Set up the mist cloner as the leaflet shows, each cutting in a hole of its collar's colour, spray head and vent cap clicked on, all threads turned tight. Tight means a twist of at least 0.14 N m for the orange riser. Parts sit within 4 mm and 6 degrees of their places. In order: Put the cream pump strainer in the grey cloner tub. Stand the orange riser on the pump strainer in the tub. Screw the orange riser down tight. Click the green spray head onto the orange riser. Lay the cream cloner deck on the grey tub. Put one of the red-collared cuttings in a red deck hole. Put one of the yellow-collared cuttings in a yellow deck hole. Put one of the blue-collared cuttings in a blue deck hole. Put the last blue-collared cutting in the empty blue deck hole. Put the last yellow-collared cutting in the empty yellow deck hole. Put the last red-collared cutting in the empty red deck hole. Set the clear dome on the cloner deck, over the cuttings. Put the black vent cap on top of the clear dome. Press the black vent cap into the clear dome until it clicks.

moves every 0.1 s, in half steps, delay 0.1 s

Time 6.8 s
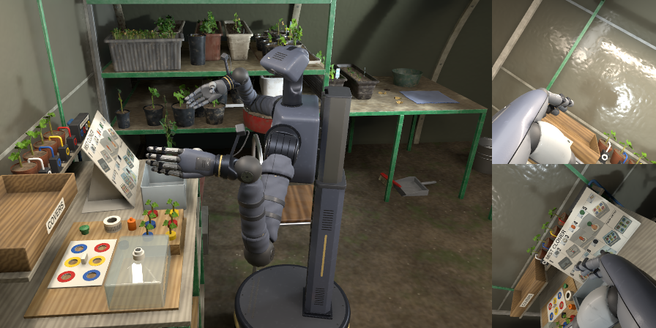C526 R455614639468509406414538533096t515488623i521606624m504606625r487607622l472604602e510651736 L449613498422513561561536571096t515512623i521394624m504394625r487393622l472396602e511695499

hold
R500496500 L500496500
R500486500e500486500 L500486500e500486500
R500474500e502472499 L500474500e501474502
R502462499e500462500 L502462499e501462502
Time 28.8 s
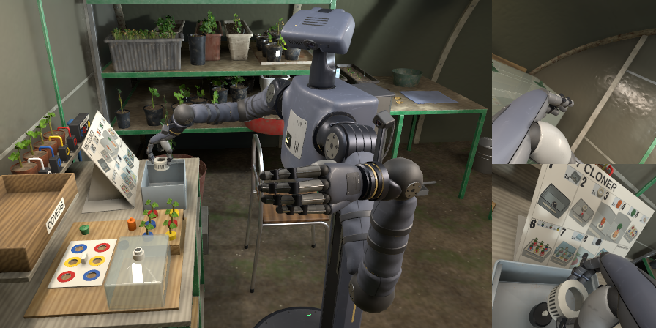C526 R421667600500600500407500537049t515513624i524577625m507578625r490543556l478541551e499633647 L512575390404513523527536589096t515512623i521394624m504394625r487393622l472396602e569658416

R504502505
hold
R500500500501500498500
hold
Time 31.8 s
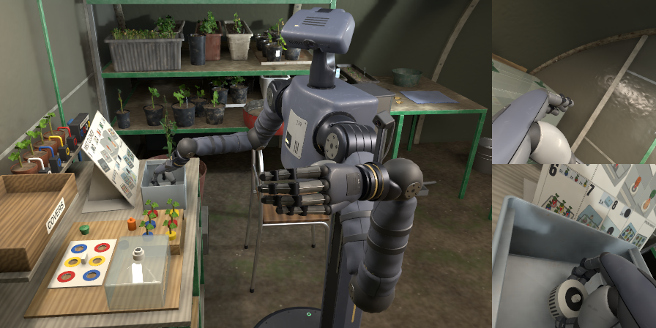C526 R421699601500600502408499540049t516513624i524577625m506578625r490543556l478541551e513658633 L512575390404513523527536589096t515512623i521394624m504394625r487393622l472396602e569658416

hold
R500500500502500499500t500513499i499494500m500493499
Rt500501500i500499500m500499500
Rt500499500i500501500m500501500
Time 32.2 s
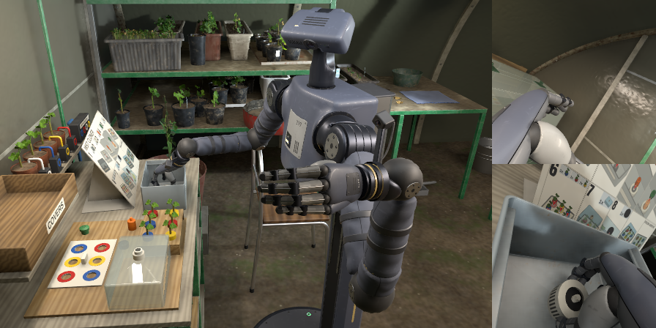C526 R421699600500600502408499540049t516513624i524577625m506578625r490543556l478541551e512658633 L512575390404513523527536589096t515512623i521394624m504394625r487393622l472396602e569657416

Rt500498500i500503500m500503500
Rt500497500i500504500m500504500
R501498502t500494500i500508500m500507500r500499502l500499501
R500490500t500492500i500510500m500509500r500498504l500499503
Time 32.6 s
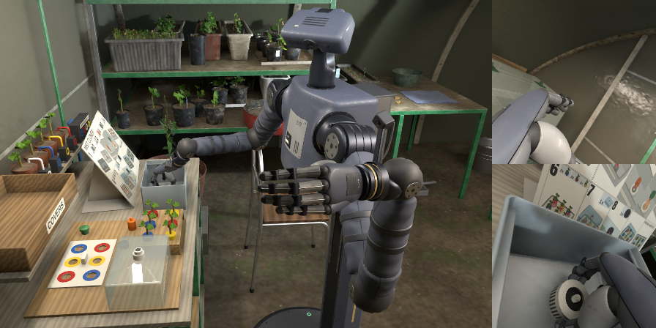C526 R421699601500600503408499540057t516509625i524581625m506582626r490543556l478541551e512658633 L512575390404513523527536589096t515512623i521394624m504394625r487393622l472396602e569657416

R499476498500498500500t500495500r501497505
R500458492500494500500r500499506l501499505
R500446485500488500500t499504500i500496500m501495500r500499507l501499506
R498442471500478500500t499511500i500488500m501488500r500500505
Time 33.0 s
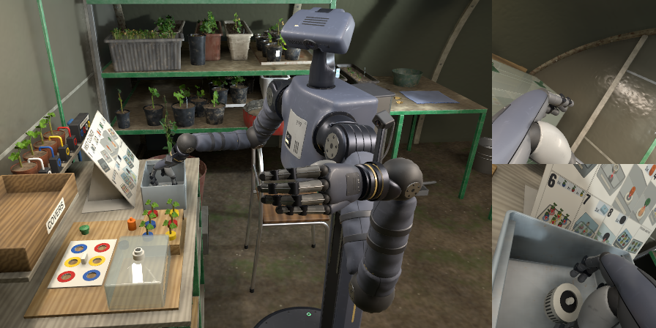C526 R421692599500600503407499537071t515504625i524590625m506590625r490540563l478540556e511656634 L512575390404513523527536589096t515512623i521394624m504394625r487393622l472396602e569657416

R496444459500470500500t500511500i500488500m500488500
R495446454500466500500t500510500i500495500m500495500
R494450450499464498500t500502500i500496500m500496500
R489454447499464498500t500502500
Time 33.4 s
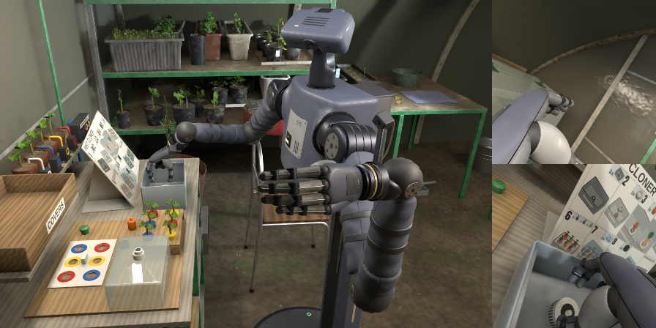C526 R420680591499600503401499515047t515516625i524578625m506578626r490540566l479539559e506652636 L512575390404513523527536589096t515512623i521394624m504394625r487393622l472396602e569657416

R484460446498464499500i500498500
R479466444498464501500t501509499i499496500m500495499r500500498l500500499
R477472442498464501500t500504499i500497499m500498499r500500499l501500500
R474484439498464499500t499500500i500501500m500501500r500500501l500500501
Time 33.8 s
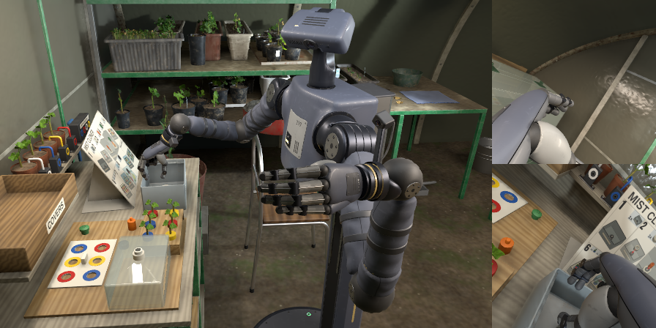C526 R416672579499600502401499488038t516521624i523574625m507573625r490540565l478539559e498650634 L512575390404513523527536589096t515512623i521394624m504394625r487393622l472396602e569657416

R472496439498464499500t499497500i500502500r500500501l500500501
R469506438498464501500
R470516440500464500500t500499500
R472524441500464500500
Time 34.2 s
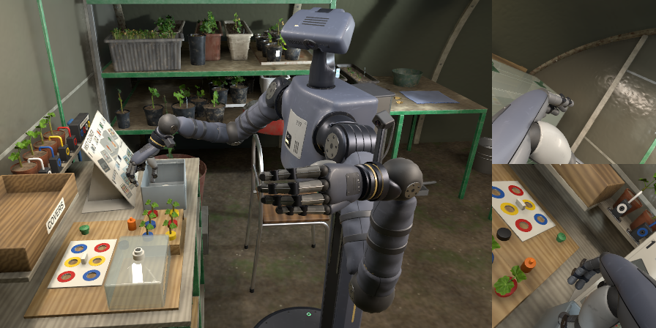C526 R410672565499600501408500461041t515519624i523575625m507575625r490540566l478539560e489650627 L512575390404513523527536589096t515512623i521394624m504394625r487393622l472396602e569657416

R475530443498464501500
R477534444498464499500
R482536445498464499500
R486538446500466500500
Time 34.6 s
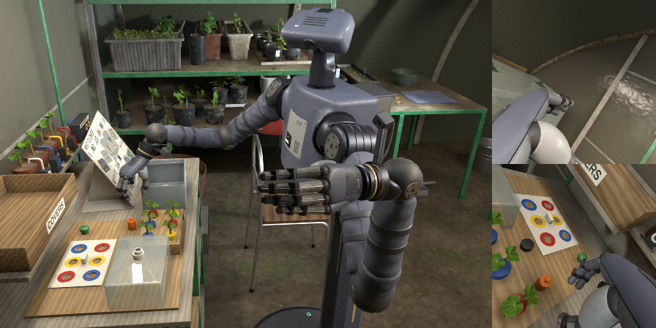C526 R405678553500600501422501438042t515518624i523575625m507575625r490540566l478539560e483650619 L512575390404513523527536589096t515512623i521394624m504394625r487393622l472396602e569657416

R492538450500468500500
R495530462498476501500
R497520474498484501500
R499508488500492500500
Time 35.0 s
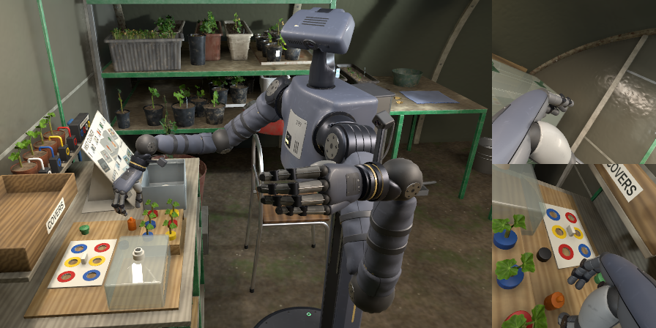C526 R403686543500600500437500423042t515518624i523575625m507575625r490540566l478539560e478651611 L512575389404513523527536589096t515512623i521394624m504394625r487393622l472396602e569657416

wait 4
R501500502
hold
R501500502
hold
hold
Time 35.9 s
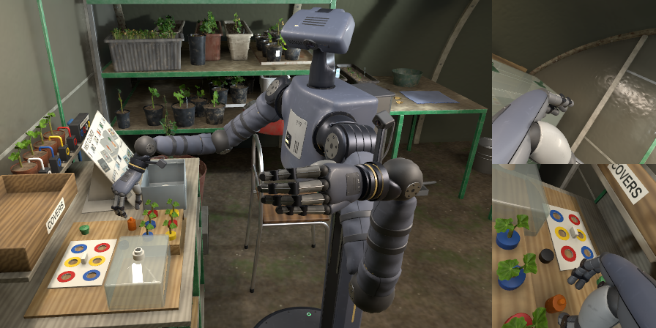C526 R403686542500600501438501421042t515518624i523575625m507575625r490540566l478539560e478651610 L512575390404513523527536589096t515512623i521394624m504394625r487393622l472396602e569657416

R500512500
R498526501
R498540501498500501500
R500546500t500504500i500496500m500496500
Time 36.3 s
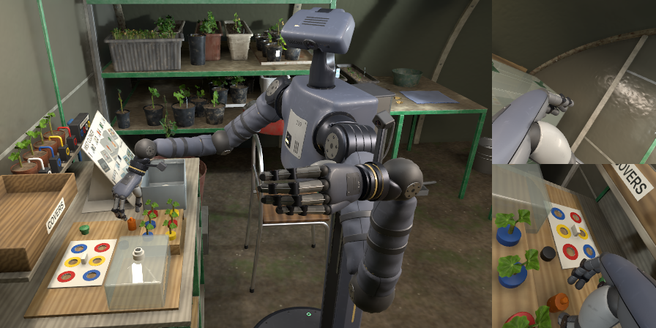C526 R402690543500600500438500421042t515518624i523575625m507575625r490540566l478539560e478652610 L512575390404513523527536589096t515512623i521394624m504394625r487393622l472396602e569657416

R499538498t500505500m500495500
R500524500t500505500i500495500m500495500
R500512500t500504500i500495500m500495500
Rt500504500i500495500m500495500
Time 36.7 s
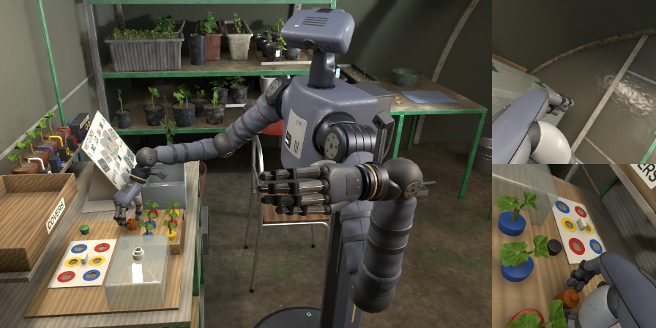C526 R403697542500600500438500421032t515523624i523570625m507570625r490540566l478539560e480654608 L512575390404513523527536589096t515512623i521394624m504394625r487393622l472396602e569657416

Rt500504500i500495500m500495500
R500498500t500504500i500495500m500495500
Rt500504500i500495500m500495500
Rt500501500i500499500m500499500
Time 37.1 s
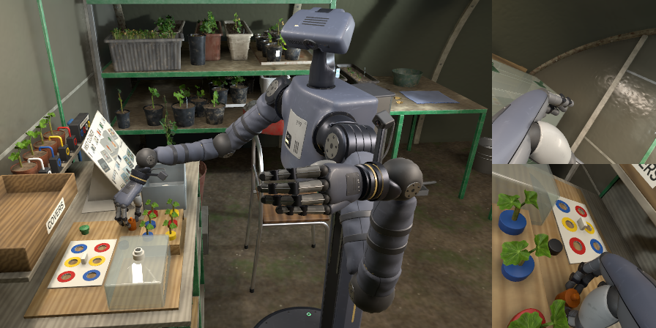C526 R402697542500600500438500421023t515526625i523564626m507565626r490540566l478539560e480654608 L512575390404513523527536589096t515512623i521394624m504394625r487393622l472396602e569657416

Rt501510498i500497499m500496498r500500498l500500499
Rt502519494i499493497m499492496r500500497l501500497
Rt502524492i499490496m499490495r500500497
Rr500500497l501501497
Ri498488497m500488496r500500497
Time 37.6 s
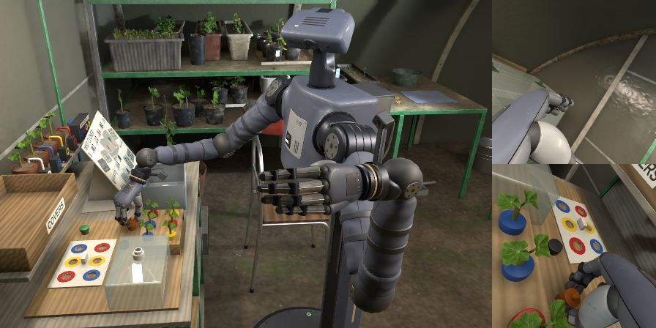C526 R402697542500600500438500421020t515529624i524564625m506564625r490540564l479539557e480654608 L512575390404513523527536589096t515512623i521394624m504394625r487393622l472396602e569657416

Rr500500497l500500498
R501498502r500500497l500500498
R499490504500498500500
R495480512500494500500r500501497l500501498
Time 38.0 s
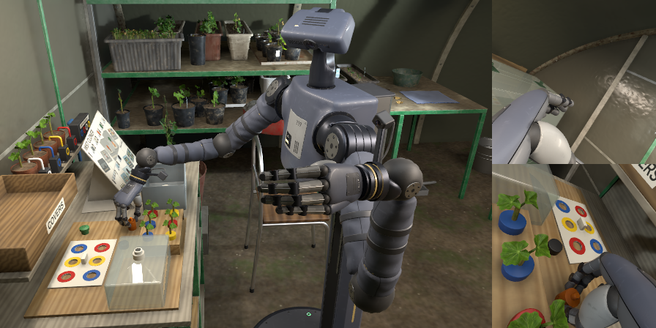C526 R402697542500600500438500421020t515529624i524564626m506564626r490540560l479540554e480654608 L512575390404513523527536589096t515512623i521394624m504394625r487393622l472396602e569657416

R486464529500484500500
R479448550500474500500
R475438566500466500500r499501499l500501498
R475436572500462500500
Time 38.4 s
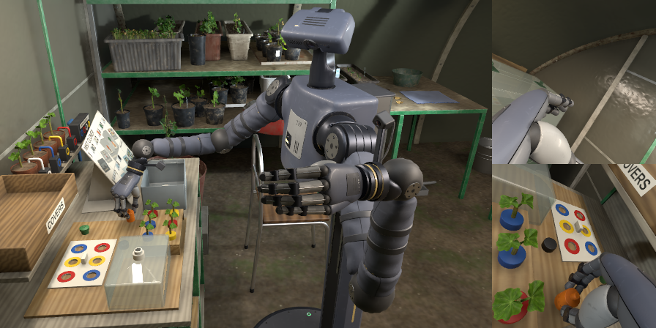C526 R400690549500600500448500415020t515529624i524564626m506564626r490541557l479541552e477650612 L512575390404513523527536589096t515512623i521394624m504394625r487393622l472396602e569657416

R480434573500462500500
R486434575500462500500r500501499
R500438577500462500500
R515444579500462500500
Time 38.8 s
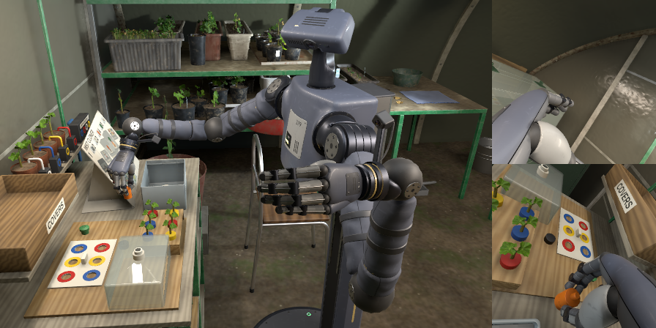C526 R396676564499600500474500404020t515529624i524564626m506564626r490542556l478542551e472640616 L512575390404513523527536589096t515512623i521394624m504394625r487393622l472396602e569657416

R532454580501462498500
R544466581501462498500
R558484579500462500500
R567498574500462500500
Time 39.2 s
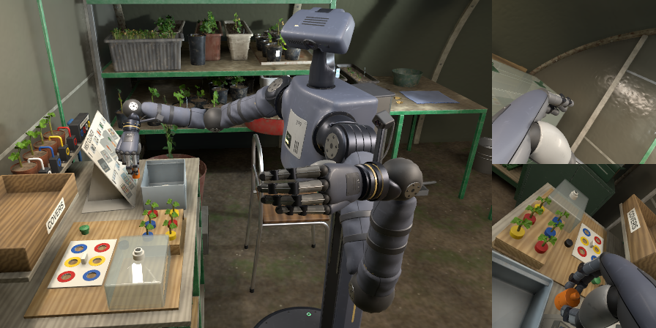C526 R402665582500600500502500400020t515529624i524564626m506564626r490542556l478542551e472633623 L512575390404513523527536589096t515512623i521394624m504394625r487393622l472396602e569657416

R570506569502462499500
R569512563501464498500
R556512548501472498500
R538510531501482498500
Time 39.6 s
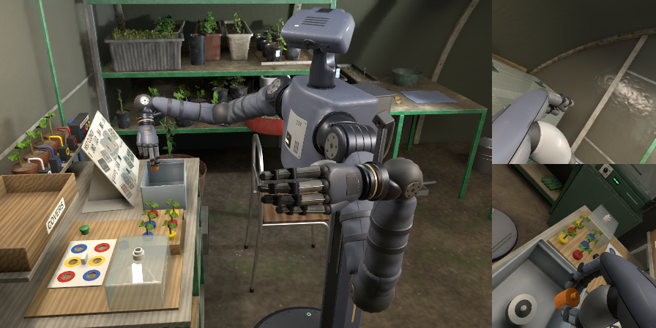C526 R416666597499600499530500405020t515529624i524564626m506564626r490542556l478542551e480632634 L512575390404513523527536589096t515512623i521394624m504394625r487393622l472396602e569657416

R518506513
R506502505500498500500
hold
hold
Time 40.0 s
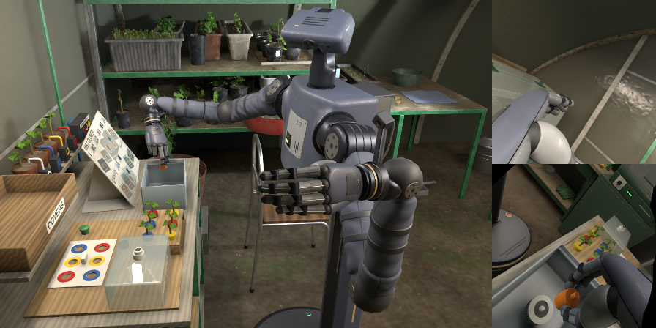C526 R421667601500600500538500407020t515529624i524564626m506564626r490542556l478542551e484631637 L512575390404513523527536589096t515512623i521394624m504394625r487393622l472396602e569657416

hold
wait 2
R501502498
hold
hold
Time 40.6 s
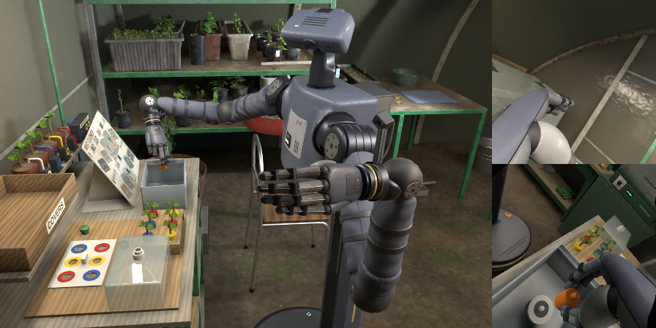C526 R421667601500600500538500407020t515529624i524564626m506564626r490542556l478542551e484631637 L512575390404513523527536589096t515512623i521394624m504394625r487393622l472396602e569657416

hold
R500514500
R500532500
R501554502
R501568502
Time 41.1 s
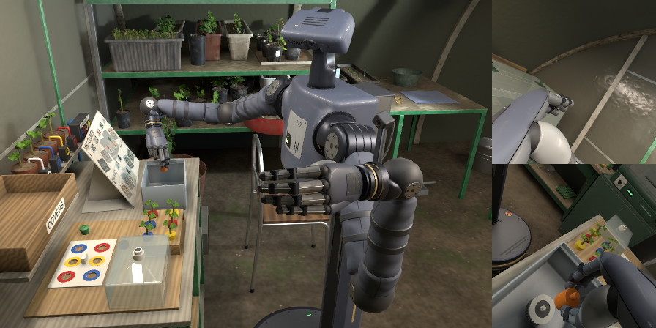C526 R421670601500600500538500407020t515529624i524564626m506564626r490542556l478542551e484633637 L512575390404513523527536589096t515512623i521394624m504394625r487393622l472396602e569657416

R502568499
R502558499502500499500
R500540500
R500526500
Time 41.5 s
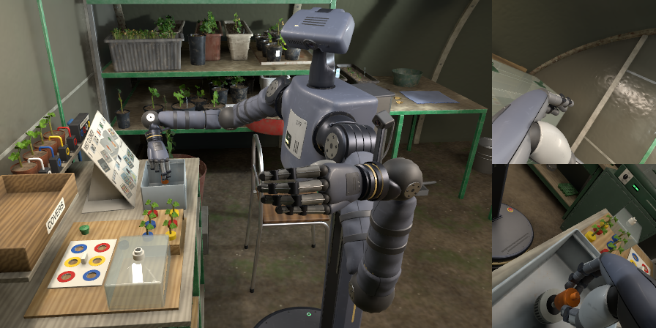C526 R422684601500600500538500407020t515529624i524564626m506564626r490542556l478542551e485637635 L512575390404513523527536589096t515512623i521394624m504394625r487393622l472396602e569657416

R501516502
R501510502
hold
R500502500
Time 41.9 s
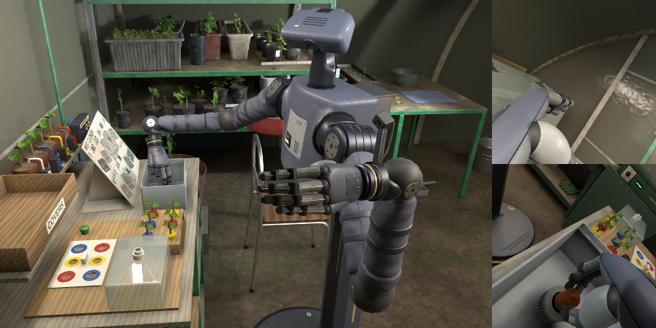C526 R422688601500600500538500407020t515529624i524563625m506563626r490542556l478542551e485638634 L512575390404513523527536589096t515512623i521394624m504394625r487393622l472396602e569657416

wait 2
R500502500500540500500
R500504500500580500500e565496552
R501502502500596500500
R501502502500598500500
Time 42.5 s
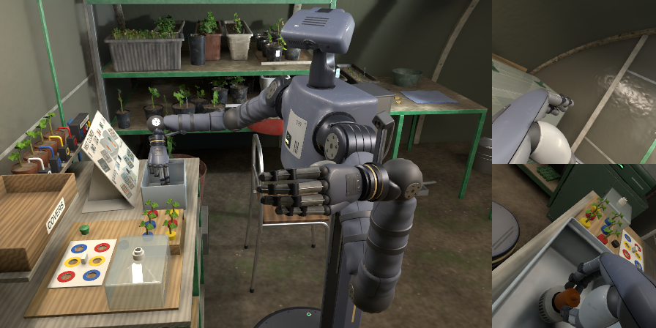C526 R422688601500600500510500400020t515528624i524563625m507563626r490542556l478542551e492638639 L512575389404513523527536589096t515512623i521394624m504394625r487393622l472396602e569657416

R500504500500598500500
R500504500501596502500
R501502498501592502500e559514516
R502502499500592500500e555556488
